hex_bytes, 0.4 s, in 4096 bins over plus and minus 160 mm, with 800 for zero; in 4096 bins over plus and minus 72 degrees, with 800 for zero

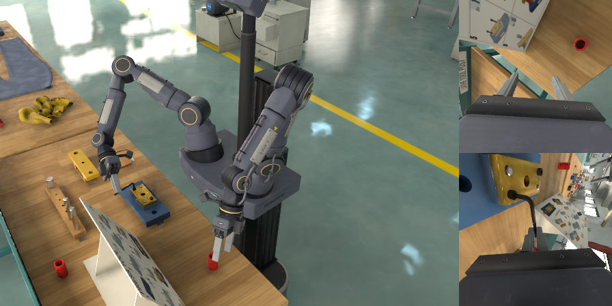R -401 989 1139, 39 45 -80, 40 -87 -30, 5. L -5 906 778, -17 91 -39, 41 42 81, 70. Base. Camera 1087, 1 58 81, 100 -2 0

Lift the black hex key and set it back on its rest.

7E37C079582573F86AFF78008008008008008005DA800800800
